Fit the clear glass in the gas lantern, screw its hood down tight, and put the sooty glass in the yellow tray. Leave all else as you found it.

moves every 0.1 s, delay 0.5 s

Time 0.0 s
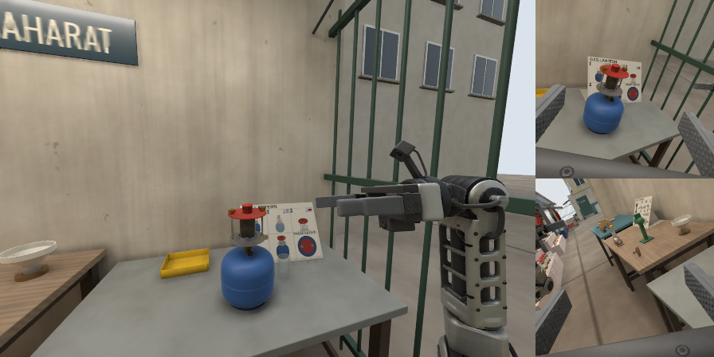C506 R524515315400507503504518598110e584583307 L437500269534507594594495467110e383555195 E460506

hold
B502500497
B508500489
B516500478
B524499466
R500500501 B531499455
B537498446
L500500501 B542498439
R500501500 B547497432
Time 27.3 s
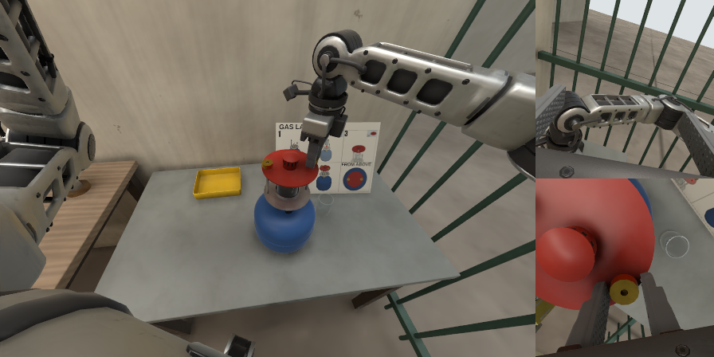C545 R529566333500600500559500581032e580520283 L505482306597507524524495403110e414537311 E517545

R500500500500560500500
R500500500500560500500
R500500500500560500500
R499500500500560500500
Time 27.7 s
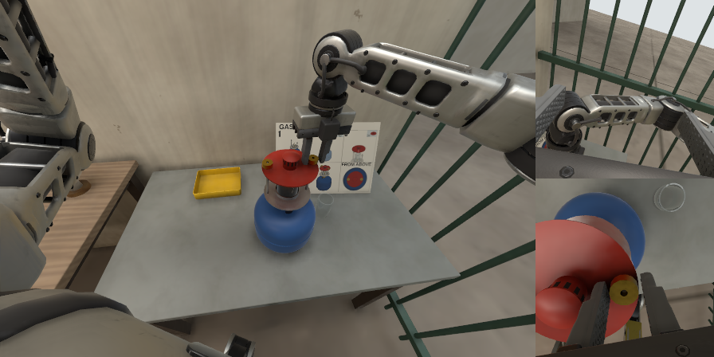C545 R529566333500600500600500493032e580521283 L505482306597507524524495403110e414537311 E517545

R499500500500552500489
R500499500500511500500
R500500500500466500500
R500500500500444500500
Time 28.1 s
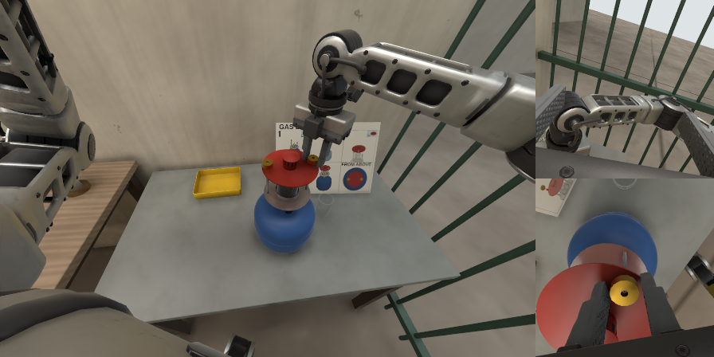C545 R529566333500600500557500418032e580520283 L505482306597507524524495403110e414537311 E517545

R500500500500440500494
R500500500500440500500
R500500500500440500500
R500499500500439500500
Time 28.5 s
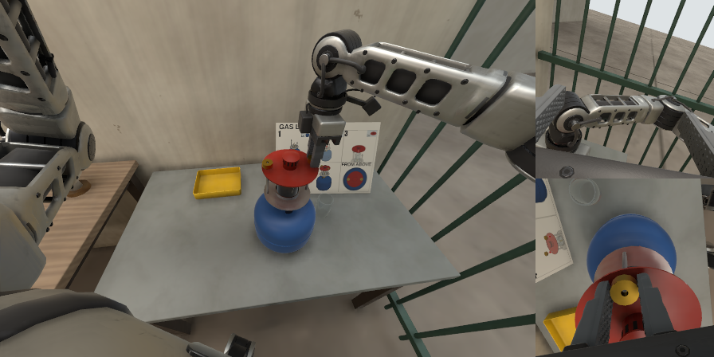C545 R529566333500600500513500401025e580520283 L505482306597507524524495403110e414537311 E517545

R500499500500439500500
R500500500500440500500
R500500500500440500500
R500500500500440500500
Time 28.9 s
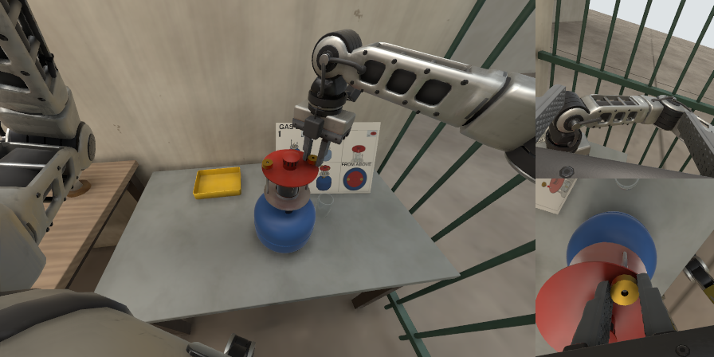C545 R529566333500600500583500444025e580520283 L505482306597507524524495403110e414537311 E517545

R500500500500440500500
R500500500500439500500
R500500500500439500500
R500500500500440500500
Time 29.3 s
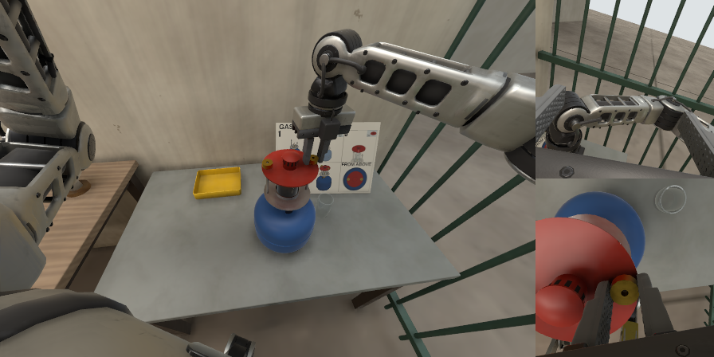C545 R529565333500600500592500540025e580520283 L505482306597507524524495403110e414537311 E517545

R500500500500440500500
R500500500500440500500
R500500500500440500500
R500500500500439500500
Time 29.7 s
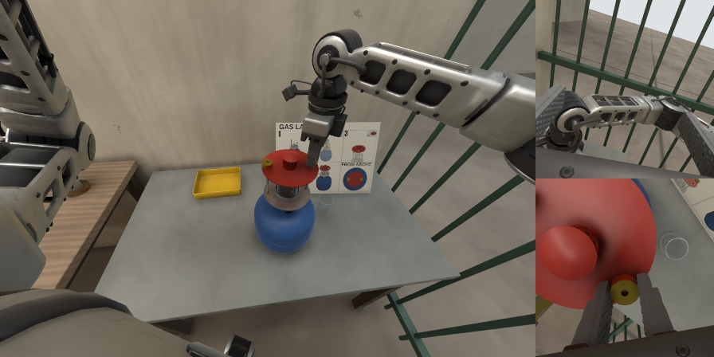C545 R529565333500600500537500593025e580521283 L505482306597507524524495403110e414537311 E517545

R500500500500439500500
R500500500500440500500
R500500500500440500500
R500500500500440500500
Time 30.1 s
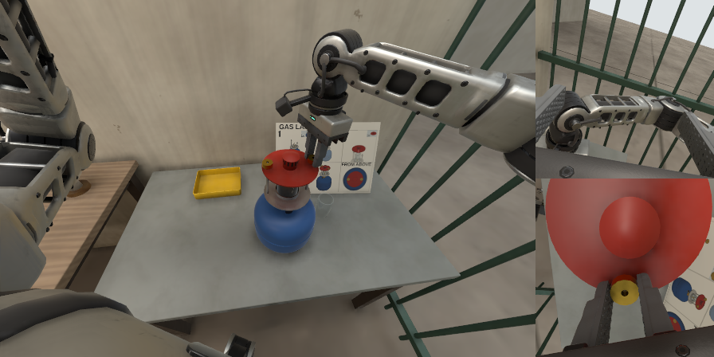C545 R529565333500600500451500587025e580521283 L505482306597507524524495403110e414537311 E517545

R500500500500444500500
R500500500500464500500
R500500500500486500500
hold
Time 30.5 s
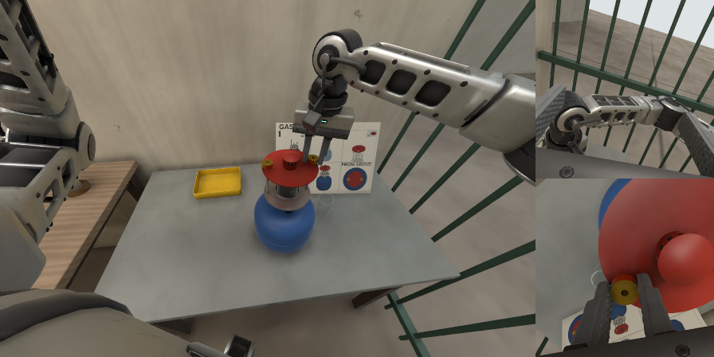C545 R529565333500600500401500516025e580521283 L505482306597507524524495403110e414537311 E517545

hold
R500500500500525500510
R500500500500550500507
R500500500500560500500
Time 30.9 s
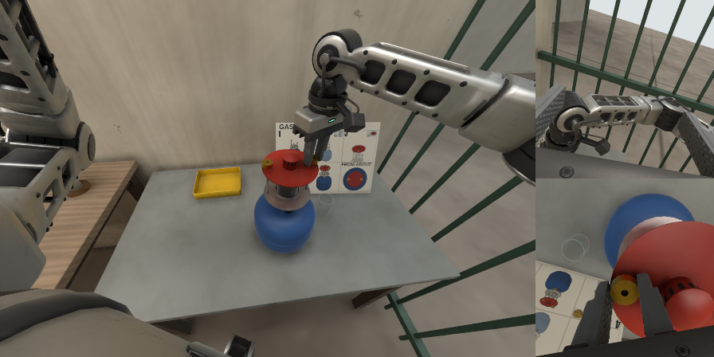C545 R529565333500600500417500445025e580521283 L505482306597507524524495403110e414537311 E517545

R500500500500560500500
R500500500500560500500
R500500500500560500500
R500500500500561500500
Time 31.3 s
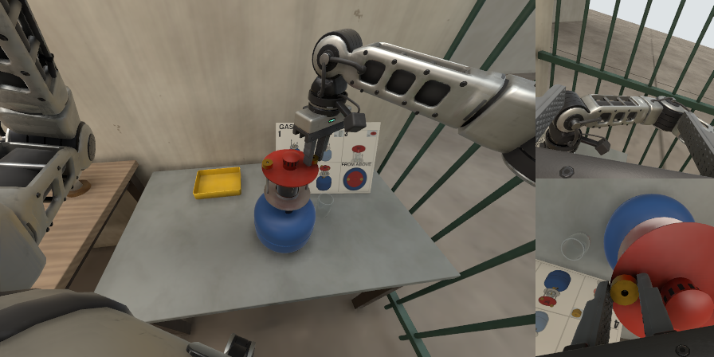C545 R529565333500600500406500465025e580521283 L505482306597507524524495403110e414537311 E517545

R500500500500561500500
R500500500500560500500
R500500500500560500500
R500500500500560500500
